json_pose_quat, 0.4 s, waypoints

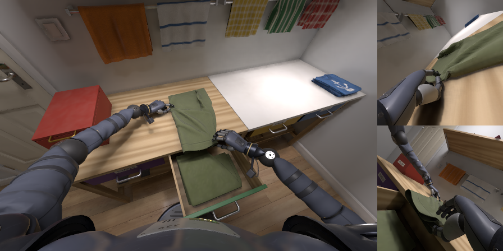R 444 -143 180, 40 52 -76, 45 61 65, 28, tips 15 26 125, 21 68 126, 4 68 125, -12 69 122, -28 71 109. L 698 147 130, 31 -30 -90, -65 62 -43, 0, tips 33 -78 95, 29 -110 121, 5 -40 64, -10 -37 59, -22 -37 55. Base. Head 0 52. Camera 124 0 728, 62 0 -79, 0 -100 0
{"right": {"position": [0.444, -0.143, 0.180], "rotation": [0.113, 0.297, 0.889, 0.330], "gripper": 0.028, "thumb": [0.015, 0.026, 0.125], "index": [0.021, 0.068, 0.126], "middle": [0.004, 0.068, 0.125], "ring": [-0.012, 0.069, 0.122], "little": [-0.028, 0.071, 0.109]}, "left": {"position": [0.698, 0.147, 0.130], "rotation": [0.084, -0.383, 0.897, -0.205], "gripper": 0.000, "thumb": [0.033, -0.078, 0.095], "index": [0.029, -0.110, 0.121], "middle": [0.005, -0.040, 0.064], "ring": [-0.010, -0.037, 0.059], "little": [-0.022, -0.037, 0.055]}, "base": [0.000, 0.000, 0.000], "head": [0.001, 0.908]}

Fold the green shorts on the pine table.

{"right": {"position": [0.446, -0.166, 0.193], "rotation": [0.097, 0.300, 0.903, 0.292], "gripper": 0.034, "thumb": [0.015, 0.023, 0.125], "index": [0.021, 0.071, 0.126], "middle": [0.004, 0.071, 0.125], "ring": [-0.012, 0.072, 0.122], "little": [-0.028, 0.074, 0.109]}, "left": {"position": [0.698, 0.148, 0.127], "rotation": [0.083, -0.383, 0.898, -0.199], "index": [0.028, -0.105, 0.123], "ring": [-0.010, -0.038, 0.060]}}
